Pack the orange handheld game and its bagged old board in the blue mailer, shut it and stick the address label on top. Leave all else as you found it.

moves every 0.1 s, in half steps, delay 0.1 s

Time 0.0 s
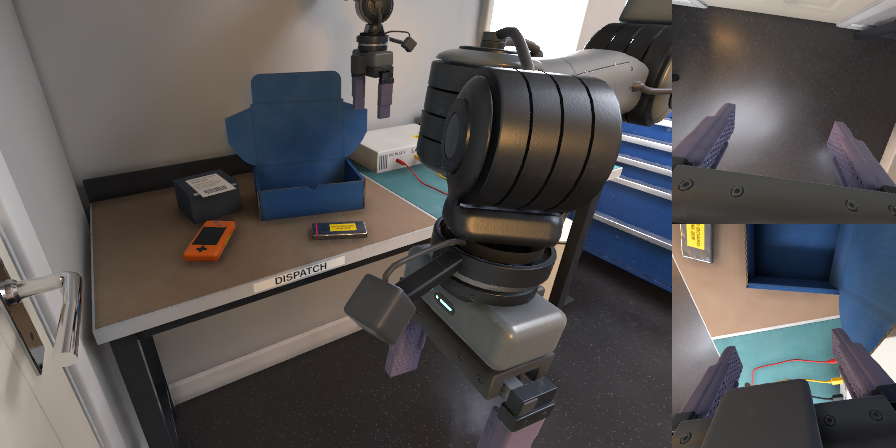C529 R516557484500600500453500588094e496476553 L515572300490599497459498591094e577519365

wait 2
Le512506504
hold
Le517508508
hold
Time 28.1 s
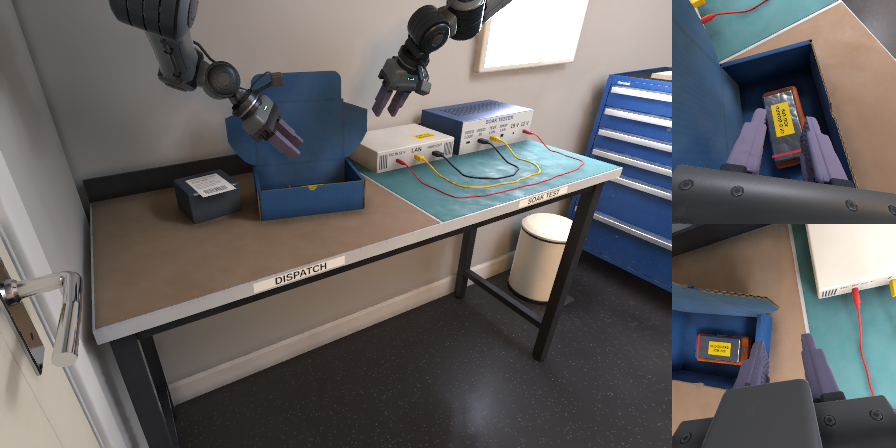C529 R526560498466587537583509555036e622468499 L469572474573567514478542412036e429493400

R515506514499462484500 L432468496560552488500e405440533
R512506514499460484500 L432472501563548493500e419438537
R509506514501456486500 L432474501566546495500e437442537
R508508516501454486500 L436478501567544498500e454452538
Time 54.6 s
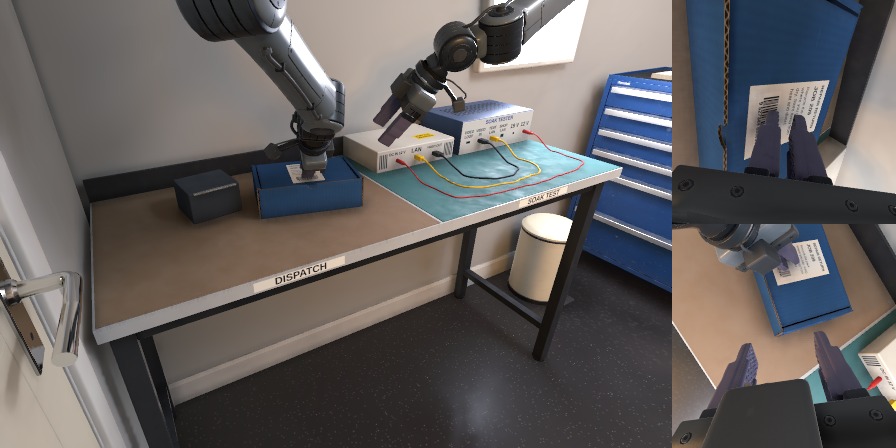C529 R520562462444579525492465594060e625482479 L479589476483572568483430570012e470497369

L501512498
L500502500
L499492504
L494488528
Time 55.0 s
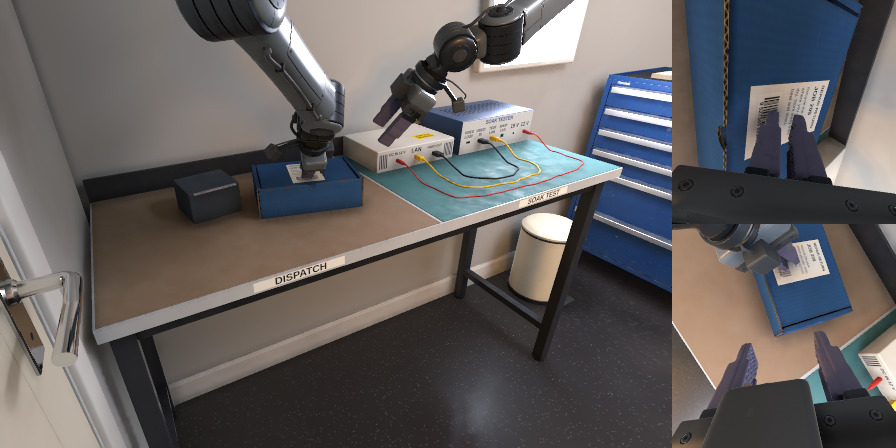C529 R520562462444579525492465594060e625482479 L478588476483572567483431570013e470497369

L487488553
L489496547
L494508521
L498518503
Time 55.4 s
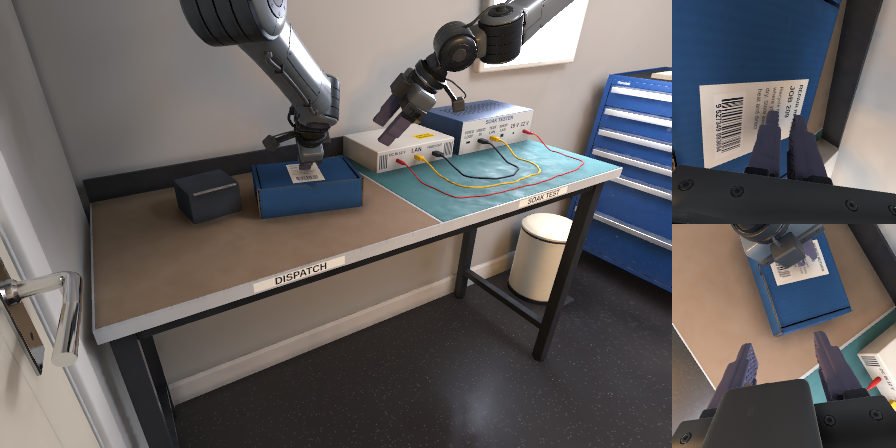C529 R520562463444579525492465593060e625482479 L476588485483572567483431570013e469499375

L499518502
L500514500
hold
L500502497
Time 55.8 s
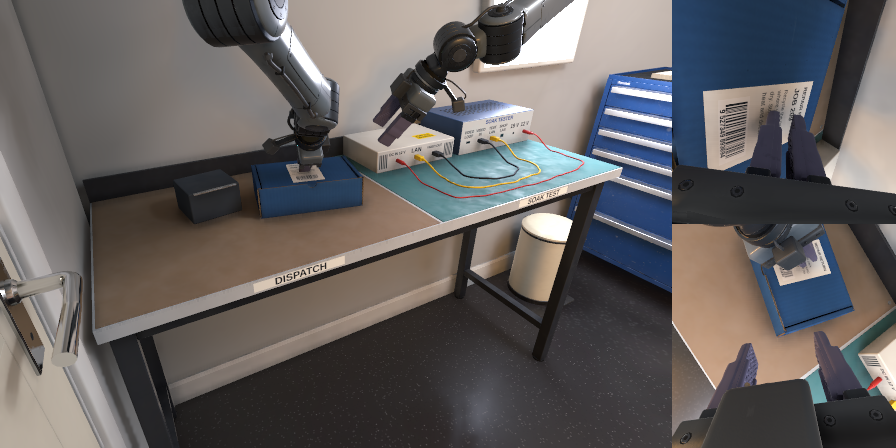C529 R520562463444579525492465593060e625482479 L476588485483571568483430569012e470499376

L499492502
L492488527e505504514
L486488552
L489498547
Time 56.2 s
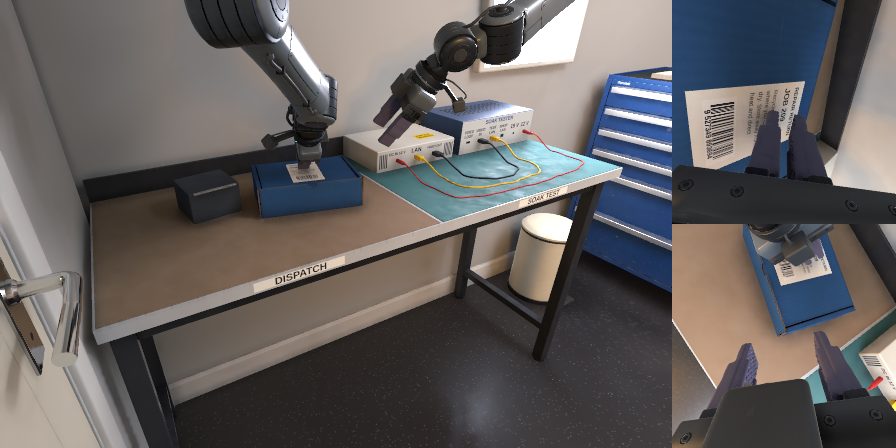C529 R520562463444579525492465593060e625482479 L474586493483572568483430570013e470500379

L494508521
L498516503
L500518500
L500514500
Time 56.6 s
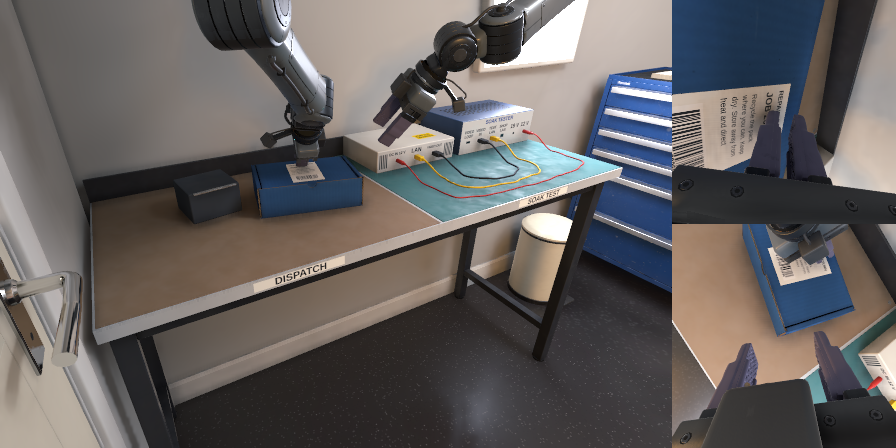C529 R520562462444579525492465593060e625482479 L474588494483572568483430570012e470501382

hold
L499514502
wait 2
L500492500500500500540
L501468498500498500540
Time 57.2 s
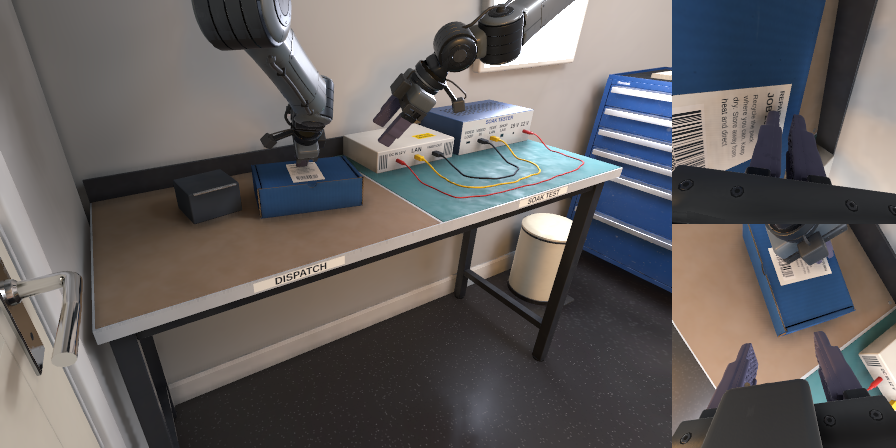C529 R520562462444579525492465593060e625482479 L474588494483572568483430570013e470501382

L504438488501498498540
L505420476502500497540
L508410463502500497540
L511404456503500500531
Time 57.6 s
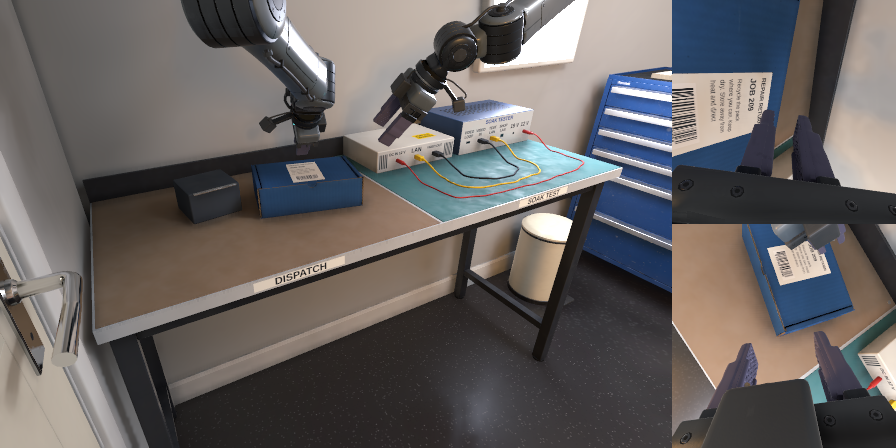C529 R520562463444579525492465594060e625482479 L475574490484571568482430569036e468498371

L512408454
L510420460499500502500
R500500500 L509440469498500503500e509482464
L506460479498500503500e513488477
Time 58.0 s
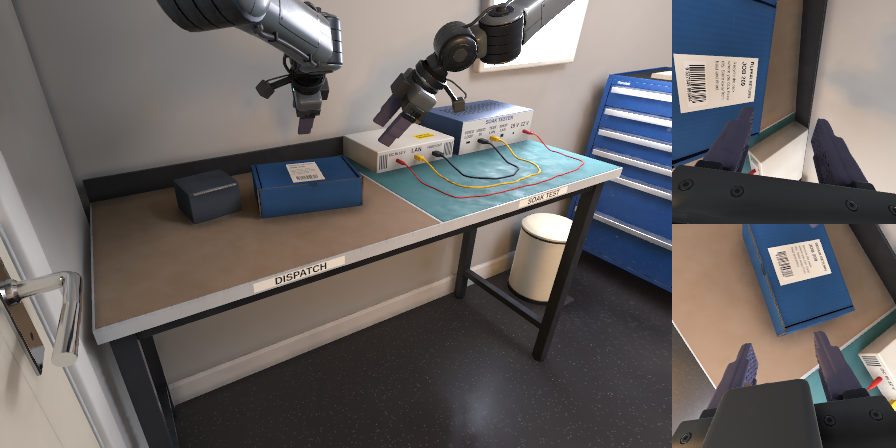C529 R520562462444579525492465594060e625482479 L477555481484571568482430569060e468493360

L503480490
L501492498
hold
hold
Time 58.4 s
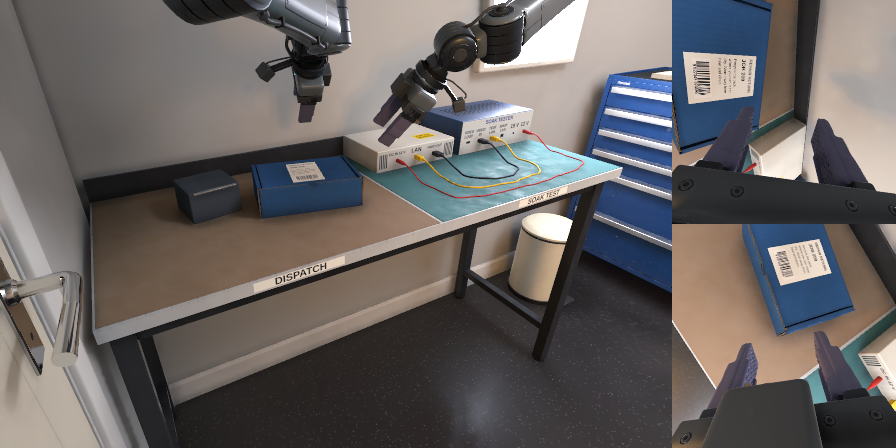C529 R520562462444579525492465593060e625482479 L478551479483572567483431570060e469492358

hold
hold
hold
hold
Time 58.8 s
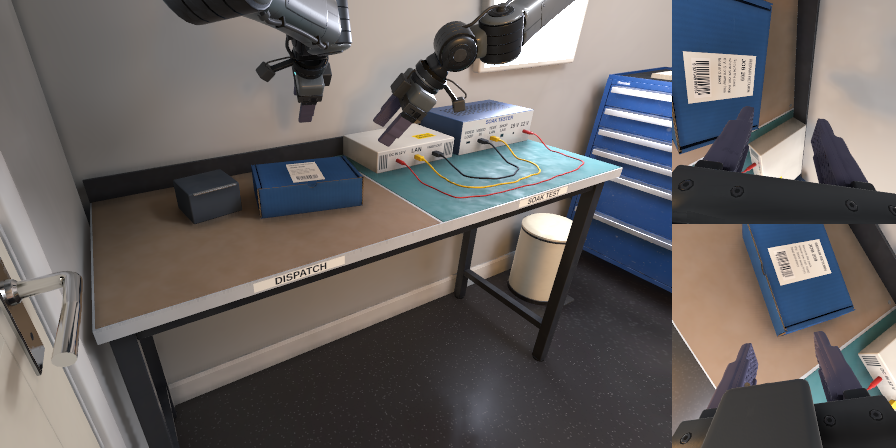C529 R520562462444579525492465593060e625482479 L478551479483572567483431570060e469492358

hold
hold
hold
hold
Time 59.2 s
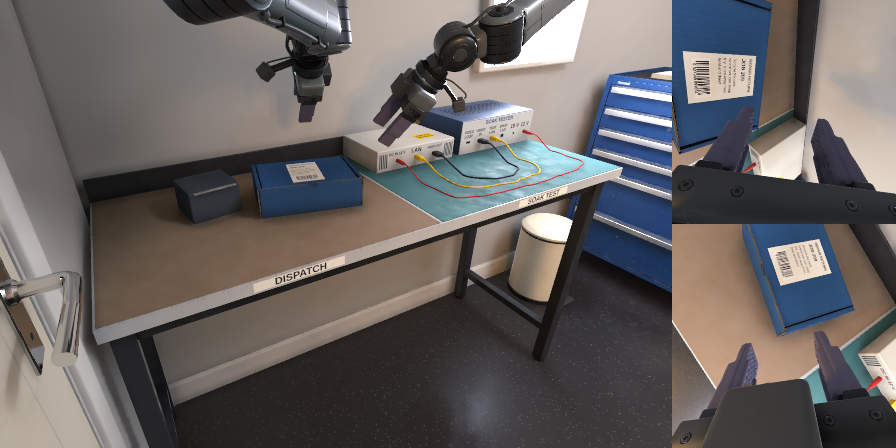C529 R520562462444579525492465593060e625482479 L478551479483572567483431570060e469492358

done
